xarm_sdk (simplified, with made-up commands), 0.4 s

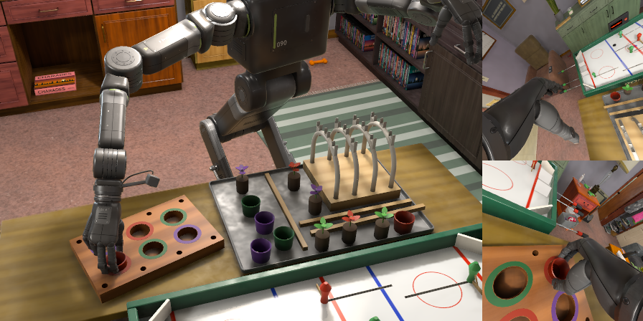R 445 -736 48, 0 0 -100, 80 -60 0, 44, tips 15 17 124, 24 76 125, 6 76 126, -10 42 56, -22 42 51. L 599 81 426, 0 0 -100, -100 0 0, 96, tips 15 12 123, 21 -106 124, 4 -106 125, -13 -107 122, -28 -104 102. Base. Camera 1406 -931 979, -71 40 -58, 50 87 -2
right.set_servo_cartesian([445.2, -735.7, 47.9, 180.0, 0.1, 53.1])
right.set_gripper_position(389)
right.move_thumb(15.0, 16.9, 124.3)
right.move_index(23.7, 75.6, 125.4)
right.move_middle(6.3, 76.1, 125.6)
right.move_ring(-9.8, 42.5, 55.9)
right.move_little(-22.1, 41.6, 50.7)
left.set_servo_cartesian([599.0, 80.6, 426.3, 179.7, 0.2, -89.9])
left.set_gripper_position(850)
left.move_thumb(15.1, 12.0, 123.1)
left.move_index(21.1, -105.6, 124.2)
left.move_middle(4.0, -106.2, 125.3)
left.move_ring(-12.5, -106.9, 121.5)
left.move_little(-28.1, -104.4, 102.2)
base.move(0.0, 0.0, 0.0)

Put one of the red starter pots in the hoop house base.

right.set_servo_cartesian([444.9, -735.0, 48.3, 180.0, 0.1, 53.1])
right.set_gripper_position(438)
right.move_thumb(14.8, 14.0, 124.4)
right.move_index(23.8, 79.3, 125.4)
right.move_middle(6.3, 79.8, 125.6)
right.move_ring(-9.9, 41.9, 56.4)
right.move_little(-21.8, 41.6, 50.6)
left.set_servo_cartesian([599.2, 80.5, 426.2, 179.7, 0.2, -89.9])
base.move(0.1, 0.0, 0.0)
